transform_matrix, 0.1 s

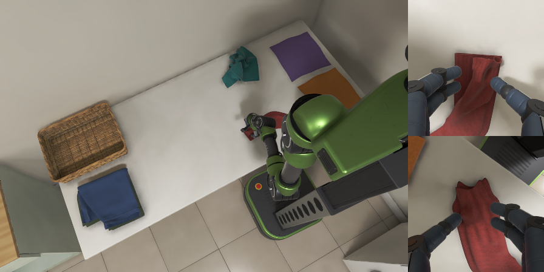R 280 -144 56, 0 0 -100, -66 75 0, 38, tips 0 -28 145, 12 27 147, -12 27 147. L 375 156 56, 1 0 -100, 99 16 1, 39, tips 0 29 146, 12 -28 146, -12 -28 147. Base. Camera -99 600 1560, 34 -12 -93, -41 -91 -3
right matrix: -0.755 -0.656 0.001 0.280 -0.656 0.755 -0.002 -0.144 0.001 -0.002 -1.000 0.056; gripper: 0.038; thumb: 0.000 -0.028 0.145; index: 0.012 0.027 0.147; middle: -0.012 0.027 0.147
left matrix: -0.157 0.988 0.006 0.375 0.988 0.157 -0.003 0.156 -0.004 0.005 -1.000 0.056; gripper: 0.039; thumb: 0.000 0.029 0.146; index: 0.012 -0.028 0.146; middle: -0.012 -0.028 0.147
base: 0.000 0.000 0.000

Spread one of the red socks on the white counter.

right matrix: -0.755 -0.656 0.000 0.280 -0.656 0.755 -0.003 -0.144 0.002 -0.003 -1.000 0.069; gripper: 0.039; thumb: 0.000 -0.029 0.145; middle: -0.012 0.028 0.147
left matrix: -0.157 0.988 0.005 0.374 0.988 0.157 -0.002 0.156 -0.003 0.004 -1.000 0.069; gripper: 0.040; index: 0.012 -0.028 0.147
